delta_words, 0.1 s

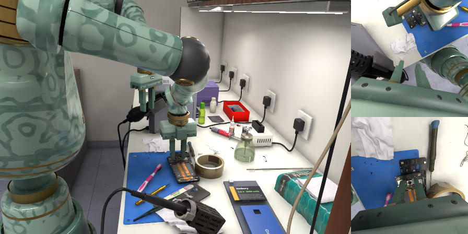R 18 447 790, 1 100 0, 97 -1 26, 24. L -91 312 888, 0 100 0, -61 0 -80, 30. Base. Camera 1234, 1 37 93, 100 -2 0

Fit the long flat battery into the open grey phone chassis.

R right 4 up 15 near 4 cw 1 L right 0 B500500500
